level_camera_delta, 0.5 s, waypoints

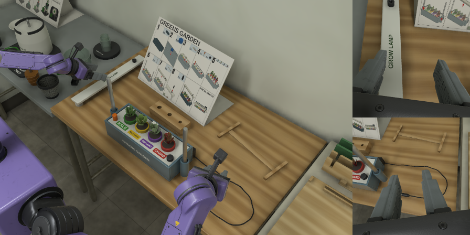R 104 824 565, 32 62 72, 91 0 -40, 32. L -331 1008 1205, 63 61 48, 61 0 -79, 70. Base. Camera 1133, 0 73 68, 100 0 0

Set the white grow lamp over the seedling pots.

R500500500 L515542561501479500500 B500500500
